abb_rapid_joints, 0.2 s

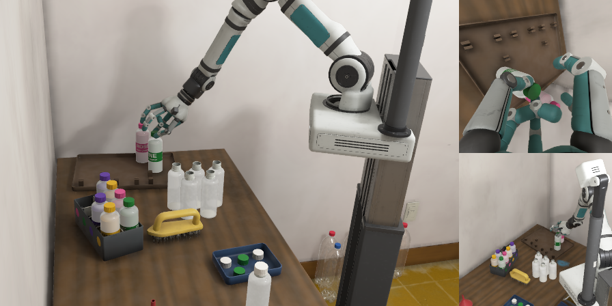R joints 16 44 108 101 25 -62, 692 -76 155, 60 25 -76, 58 -79 20, 50, tips 0 -19 147, 55 -17 147, 34 46 146, -14 18 148, 20 6 93. Torso joints 889. Base. Camera 226 1565 854, 11 -90 -41, -99 -15 6
MoveAbsJ [16.2,43.8,107.7,101.4,24.6,-62.0], vmax, fine, tool0;
g_MoveTo 49.8;
Set_thumb [0.0,-19.2,146.8];
Set_index [54.8,-17.5,147.1];
Set_middle [33.6,46.2,146.4];
Set_ring [-13.6,17.7,147.8];
Set_little [20.1,6.4,92.6];
Set_torso [889.3];
Set_base [0.0,0.0,0.0];

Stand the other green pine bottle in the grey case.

MoveAbsJ [16.2,41.8,108.4,98.6,24.5,-58.9], vmax, fine, tool0;
g_MoveTo 34.6;
Set_thumb [0.0,-10.1,142.2];
Set_index [54.8,-17.6,147.2];
Set_middle [33.3,45.7,146.3];
Set_ring [-8.1,4.3,141.2];
Set_little [20.4,5.8,92.2];
